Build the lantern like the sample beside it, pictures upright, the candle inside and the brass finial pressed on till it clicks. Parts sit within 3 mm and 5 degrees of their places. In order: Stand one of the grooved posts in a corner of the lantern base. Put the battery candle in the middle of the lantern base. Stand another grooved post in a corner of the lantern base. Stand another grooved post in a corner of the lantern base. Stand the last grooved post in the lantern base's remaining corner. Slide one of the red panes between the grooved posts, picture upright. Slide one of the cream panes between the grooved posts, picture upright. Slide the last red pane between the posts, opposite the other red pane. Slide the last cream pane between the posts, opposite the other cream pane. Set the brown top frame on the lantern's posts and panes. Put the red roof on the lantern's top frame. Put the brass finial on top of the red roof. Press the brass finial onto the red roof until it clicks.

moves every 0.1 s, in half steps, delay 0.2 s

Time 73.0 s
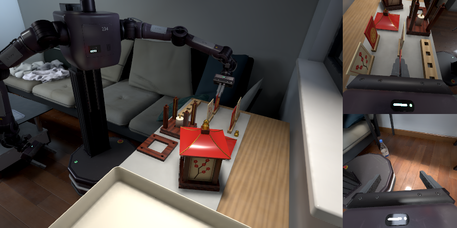C530 R345704468582557500500500400110e300584483 L573615512465567434411499546002e516546571

L484404493
L473404485e495444520
L454412472e495456531
L437426461
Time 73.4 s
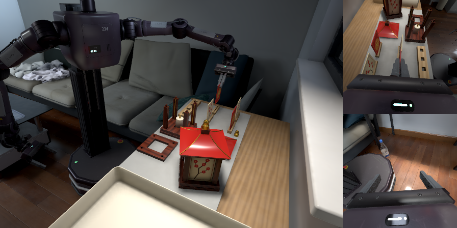C530 R345704468582557500500500400110e300584483 L572598511466567434411500546002e516535576

L423446456
L417460451
L414470448
L413476446
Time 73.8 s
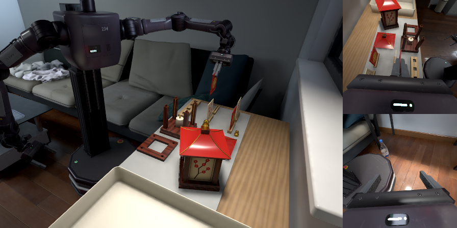C530 R345704468582557500500500400110e300584483 L559583504466567434411500546002e514529587

L411480445
L411480445
L411480445
L411480448
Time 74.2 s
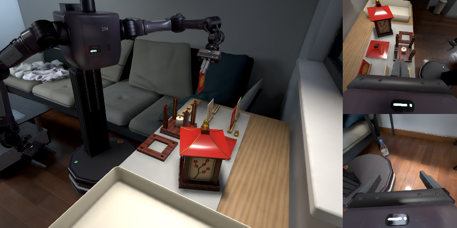C530 R345704468582557500500500400110e300584483 L541577492466567434411500546002e513533596

L414480448
L419482449
L431492459
L449506470
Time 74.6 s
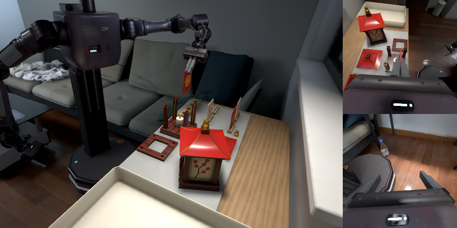C530 R345704468582557500500500400110e300584483 L522573480466567434411500546002e514534595

L469520484
L486526495e501504499
L496518501
L500504503
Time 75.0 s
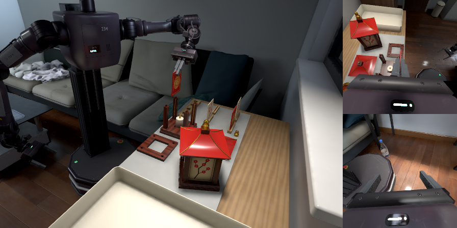C530 R345704468582557500500500400110e300584483 L510573472466567434411500546002e514536592

hold
hold
hold
hold
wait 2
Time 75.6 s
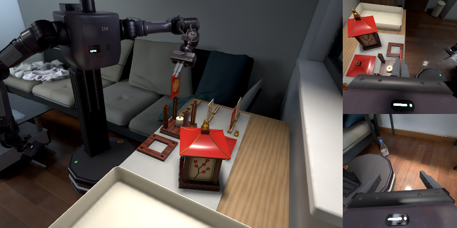C530 R345704468582557500500500400110e300584483 L509577472466567434411500546002e514536592

hold
L493500490
L485500478
L481502468500500497500
L481504468
L486512480
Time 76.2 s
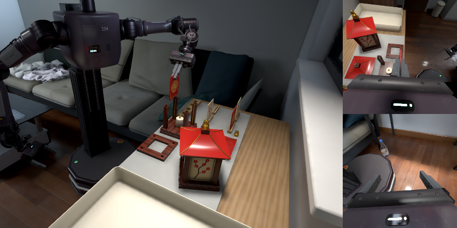C530 R345704468582557500500500400110e300584483 L508577469466567434411500546002e515536590

L493520493
L497522500
L500518503
L500510503
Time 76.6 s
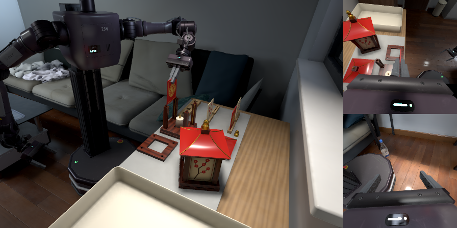C530 R345704468582557500500500400110e300584483 L505581464466567434411501546002e515536586

L500502503
hold
hold
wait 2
L500498503
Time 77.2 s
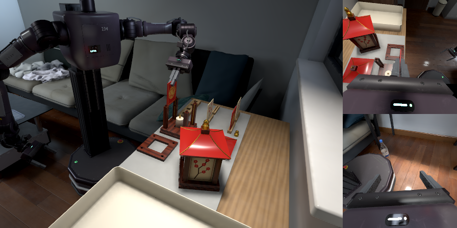C530 R345704468582557500500500400110e300584483 L505583464466567434411501546002e515537586

hold
L500498503
hold
L500498503
L500500503
L500516503
L500538503
L500562503
L501576501
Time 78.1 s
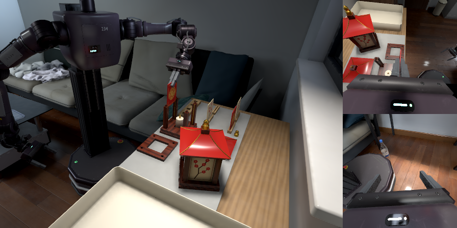C530 R345704468582557500500500400110e300584483 L505585464466567434411501546002e515538586

L500584503
L500580503
L500564503
L500544503e503510491
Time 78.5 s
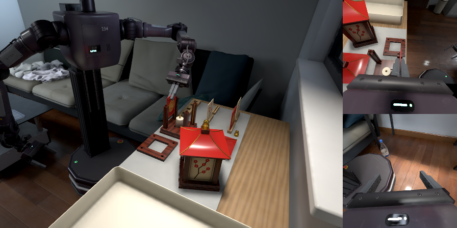C530 R345704468582557500500500400110e300584483 L505602464466567434411500546002e516544585

L500520503
L500504503
hold
hold
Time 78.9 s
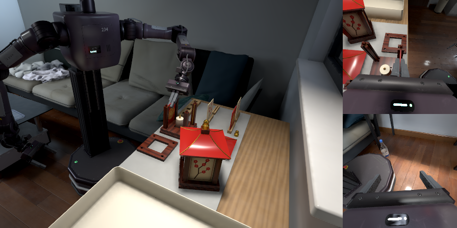C530 R345704468582557500500500400110e300584483 L506610465466567434411501546002e516547584

L500500503500500500514
hold
hold
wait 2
L499498501
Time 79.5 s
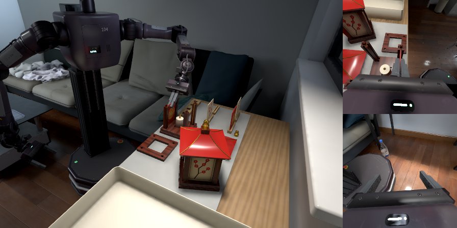C530 R345704468582557500500500400110e300584483 L506610465466567434411501546007e516547584

L502492507
L507480518
L510464524500500500512
L510448521
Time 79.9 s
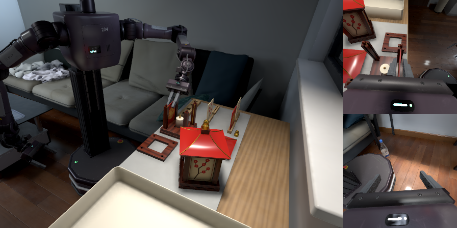C530 R345704468582557500500500400110e300584483 L506610466466567434411501546016e516547585

L516440518
L526444517
L543464522
L566488530
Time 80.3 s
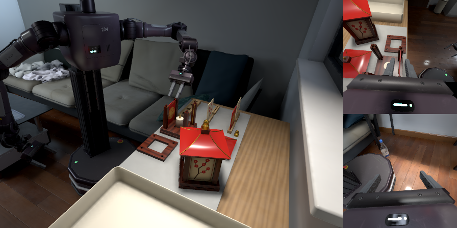C530 R345704468582557500500500400110e300584483 L509599470466567434411501546028e515543590

L580508538
L587518540
L588524541
L588526541
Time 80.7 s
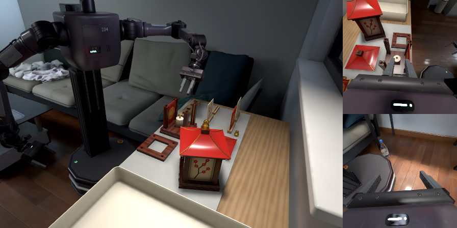C530 R345704468582557500500500400110e300584483 L524597476466567434411500546028e515541592

L588526541
L588526541500500500500
L584526540
L580524535
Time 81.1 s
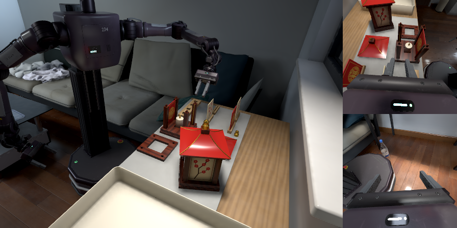C530 R345704468582557500500500400110e300584483 L544603485466567434411500546028e515542589

L564516529
L546510522
L526506514
L510502507
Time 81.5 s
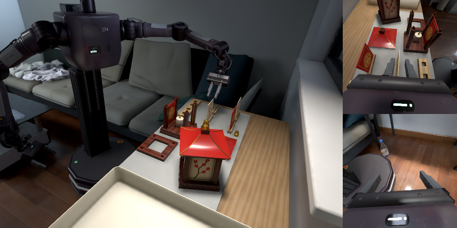C530 R345704468582557500500500400110e300584483 L560608492465567434411500546028e516541578

hold
hold
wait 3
L496500501
hold
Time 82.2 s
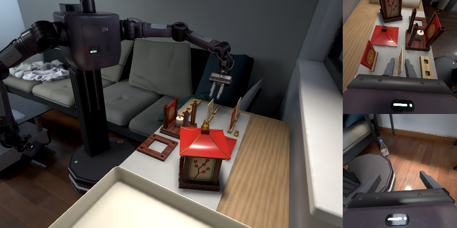C530 R345704468582557500500500400110e300584483 L563608493466567434411500546028e516541575

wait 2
L497500500500500500506
hold
L499498501
hold
